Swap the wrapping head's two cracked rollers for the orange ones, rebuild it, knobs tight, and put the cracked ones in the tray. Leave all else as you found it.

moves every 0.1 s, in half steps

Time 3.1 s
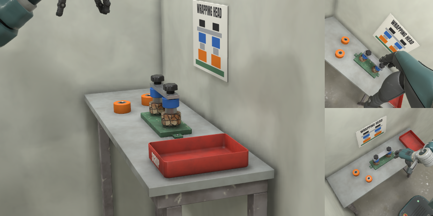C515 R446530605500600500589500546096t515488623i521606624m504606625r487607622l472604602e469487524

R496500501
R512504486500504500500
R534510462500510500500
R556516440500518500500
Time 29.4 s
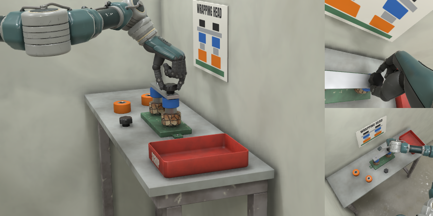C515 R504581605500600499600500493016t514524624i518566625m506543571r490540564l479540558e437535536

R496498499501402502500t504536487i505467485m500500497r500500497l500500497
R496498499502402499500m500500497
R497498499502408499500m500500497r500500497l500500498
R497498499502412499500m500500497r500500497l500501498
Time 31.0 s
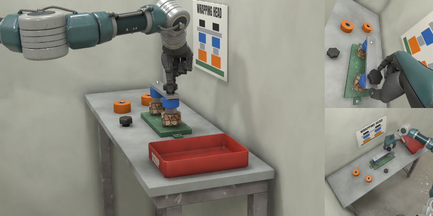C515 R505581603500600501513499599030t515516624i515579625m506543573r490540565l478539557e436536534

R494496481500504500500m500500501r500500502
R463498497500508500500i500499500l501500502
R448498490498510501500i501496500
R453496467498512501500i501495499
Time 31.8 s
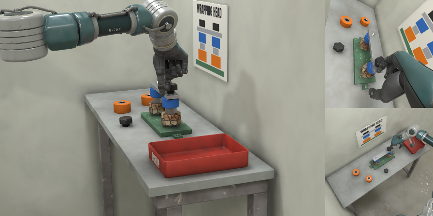C515 R502580592500600500526499596027t515516624i516572625m506543574r490540566l479539560e428536525

R538502538500512500500i498501500
R508498556500512500500i499504501
R475498552500512500500i499508501
R449496538500510500500i500509501
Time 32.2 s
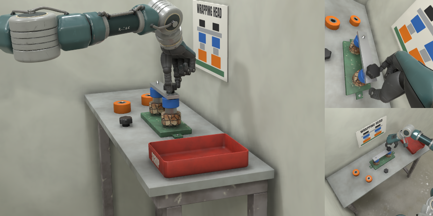C515 R504581601500600501535499594030t515516624i513579625m506543574r490540566l479539560e432536529

R437498508498508501500i501503500
R446496476499510498500i502498500
R472498454500512500500i502495500
R502500442500512500500i501492500
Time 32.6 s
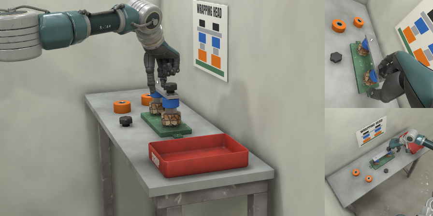C515 R495580597500600500541500591033t515516624i518584626m506543574r490540566l479539560e425535523

R535500459500512500500i499490500
R560500485499514498500i497491499
R549502526500514500500i498501500
R520502554498512501500i498504500
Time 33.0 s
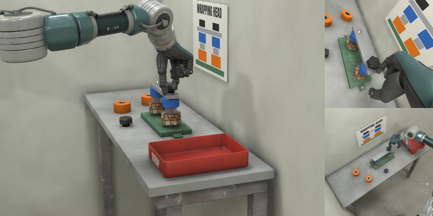C515 R504580595500600501549499587025t515516624i516569624m506543574r490540566l479539560e427535525

R486498559498510501500i498507501
R457498550499510498500i498509501
R437498521500510500500i500504500
R440496484500510500500i501499500
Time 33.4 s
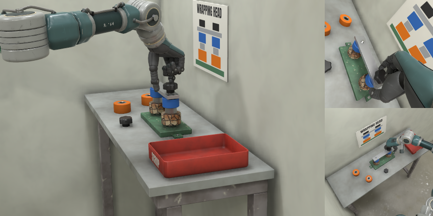C515 R497580603500600500555500583032t515516624i513584625m506543574r490540566l479539560e427535525

R465498457500510500500i502496500
R494498443500512500500i501492500
R529500453500514500500i499490500
R557500475499514498500i496490499
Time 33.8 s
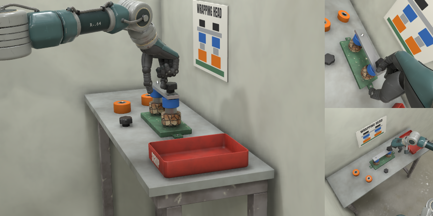C515 R497579594500600501561499579026t515516624i517571625m506543574r490540566l479539560e421534520

R556502515500514500500i496501500
R531502549498512501500i498504500
R495500561498512501500i499507500
R465498554499512498500i500507500
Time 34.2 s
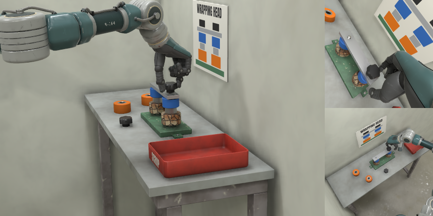C515 R502580602500600500569500573030t515516624i513579625m506543574r490540566l479539560e427536525

R444498527500510500500i500503500
R439496495500510500500i501498500
R457498464500510500500
R482498445500512500500i501492500
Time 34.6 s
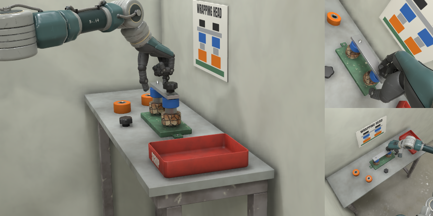C515 R492580601500600501573499569032t515516624i517584625m506543574r490540566l479539560e423534521

R519500450498512501500i499490500
R554500466498514501500i497492500
R556502505500514500500i497502501
R537502543500514500500i498506501
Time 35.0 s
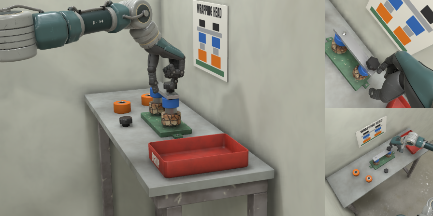C515 R501580596500600501579499561026t515516624i515570625m506543574r490540566l479539560e423534521

R505500559497512499500i499507501
R474498557497510499500i500507500
R450498535500510500500i501502500
R439498505500510500500
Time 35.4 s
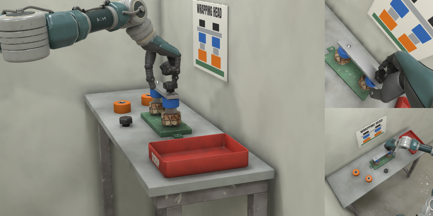C515 R496580606500600500584500555031t515516624i514582626m506543574r490540566l479539560e428536525

R451498472500510500500i502495500e464496468
R473500450500512500500i501495499
R491502454i499496499
hold
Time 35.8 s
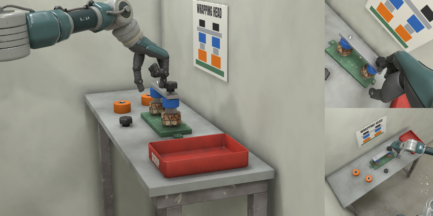C515 R491580597501600500587499550028t515516624i515576625m506543574r490540566l479539560e420534519

R499500498i499501500
Ri500502500
hold
Ri500503501
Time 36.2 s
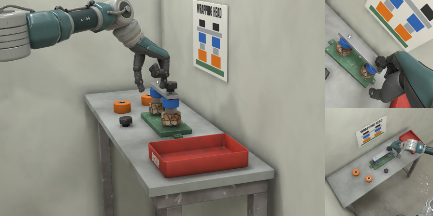C515 R491579598500600500587500550028t515516624i515576625m506543574r490540566l479539560e420534519

hold
R510500499500502500500i500503501
R533500491500506500500
R548500499500510500500i499505500
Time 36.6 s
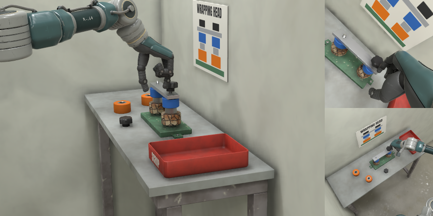C515 R495579596500600500588499547027t515516624i515574626m506543574r490540566l479539560e421534520

R548502524500512500500
R526502548498512501500i500505500
R495500556498510501500
R488498542499508498500
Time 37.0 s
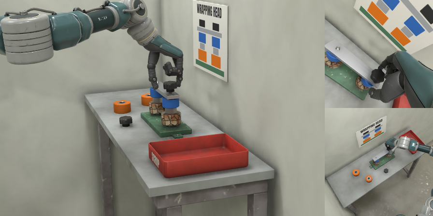C515 R500580606500600500592500540031t515516624i515581626m506543574r490540566l479539560e429537527

R508500512i501498500
R523502493i500497500
R516502492
R504498499500500500500
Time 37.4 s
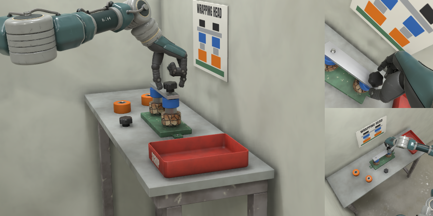C515 R503580605500600500592500539030t515516624i515578626m506543574r490540566l479539560e431537528

hold
hold
R496498499500478500500t500505500i500494500
R497500499500458500500
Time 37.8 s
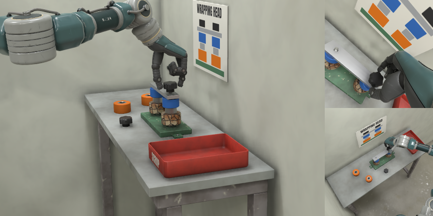C515 R503580605500600500588500548026t515518625i515575626m506543574r490540566l479539560e431537528

R497498499502468499500i500494500
R498498501502488499500t499504500i500493500
Rt499504500i500493500
Rt500504500i500493500
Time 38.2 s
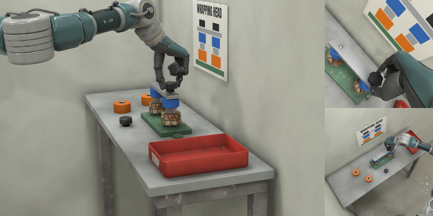C515 R503580605500600501582499557019t515522625i515568626m506543574r490540566l479539560e430537527

Ri501495499
Rt501511497i502487496m500500498r500500498l500500498
Rt502519495i503480493m500500497r500500497
Rt502522494i503478493m500500497l501500497
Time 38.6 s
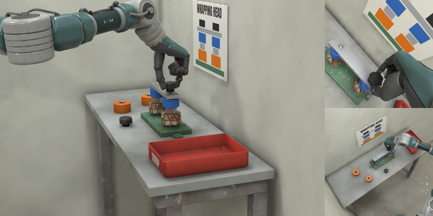C515 R504580605500600501582499557017t515523624i515566625m507543572r490540564l479539558e430537527

R494500502t502523494i503478493m500500497r500500497
R494500500m500500497r500500497l501501498
R494500500498498501500m500500497l500500498
Rt503521494m500500497r500500497l500500498
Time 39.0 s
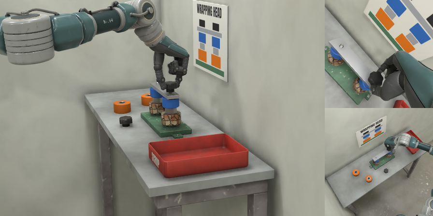C515 R503580605500600500582500557016t515524624i515567626m507544568r490540561l479540555e430537527

R496500501500500500500
Ri504477492m500500497r500501497l500501498
R494498502500480500500
R494498502500446500500m500500497r500501498l500501498
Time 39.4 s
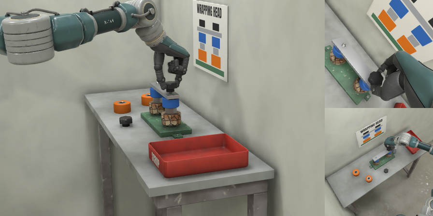C515 R503580605500600500576500565016t515525624i515567626m507544565r490541558l479541553e430537527

R496498499501420502500
R496496499501410502500m500501498r500501498l500501498
R496496499500406500500
R496496499502428499500
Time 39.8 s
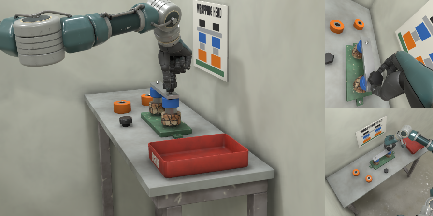C515 R503580605500600500522500598016t515525624i515567626m507545563r490542556l478542551e434539532

R496496499502466499500r499502499
hold
hold
R497492499
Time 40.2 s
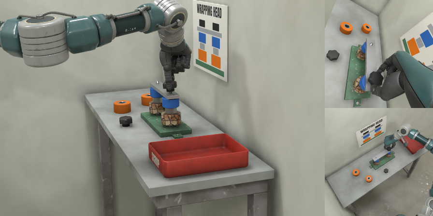C515 R503580605500600501514499599016t515525624i515567626m507545563r490543556l478542551e436539534

R503470495500510500500
R514450485500522500500
R536460467500532500500
R555492455498536501500
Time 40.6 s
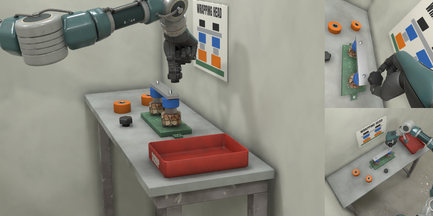C515 R509573600500600501531499595016t516524624i515567625m507545563r490543556l478542551e435538533

R558530454498540501500
R550560459499540498500
R537578467499540498500
R527586474499540498500e495504491
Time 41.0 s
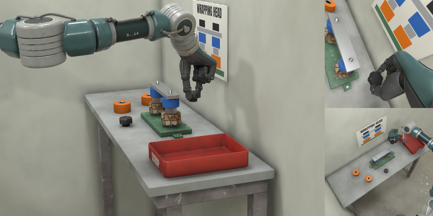C515 R519586592499600500557500582016t516524624i515567625m507545563r490543556l478542551e435540533

R517592482499540498500t501521494
R511590488499538498500
R503582495499534498500
R499566498499526498500t500516496i503482495
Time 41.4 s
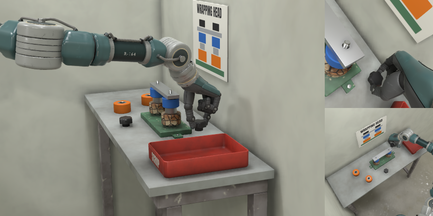C515 R522605589500600500577500564016t515524624i515567625m507545563r490543556l478542551e434541532

R497540499499514498500t500505499i501494499
R496516501t500499500i500501500
R496502501t501499500i500501500
Rt501499500i500502500
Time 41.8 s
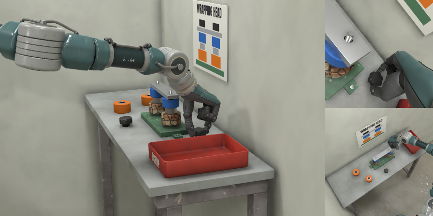C515 R522609589500600500579500561020t515522624i515569626m507545563r490543556l478542551e434542532

Rt500498500i500502500
Rt500495500i500507500m500500502r500499501l500499501
Rt500493500i500508500m500499506r500499502
Rt500496500r500498506l501498505
